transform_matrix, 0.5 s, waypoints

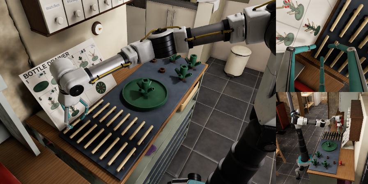R 743 6 63, 15 -7 -99, -92 36 -17, 52, tips 0 -32 199, 28 16 199, -28 16 199. Camera 333 480 723, 17 -73 -66, -97 -23 0
matrix: -0.368 -0.917 0.155 0.743 -0.930 0.362 -0.068 0.006 0.006 -0.169 -0.986 0.063; gripper: 0.052; thumb: 0.000 -0.032 0.199; index: 0.028 0.016 0.199; middle: -0.028 0.016 0.199

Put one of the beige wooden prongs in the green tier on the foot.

matrix: -0.365 -0.917 0.162 0.743 -0.931 0.359 -0.066 0.006 0.003 -0.175 -0.985 0.060; gripper: 0.051; index: 0.027 0.016 0.199
